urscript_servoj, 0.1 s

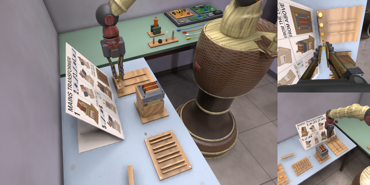R joints -6 10 69 47 1 54 -88, 658 69 136, 0 1 -100, -100 -6 0, 13. Torso joints 250. Base. Camera 670 705 680, -11 -67 -73, -97 22 -6
servoj([-0.1057, 0.1712, 1.1982, 0.8274, 0.0094, 0.9361, -1.5287])
rq_move(231)
set_torso([0.250])
set_base([0.000, 0.000, 0.0000])

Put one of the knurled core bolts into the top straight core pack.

servoj([-0.1618, 0.0847, 1.1965, 0.8803, 0.0021, 0.9616, -1.3324])
rq_move(240)
set_base([0.000, 0.000, -0.0001])
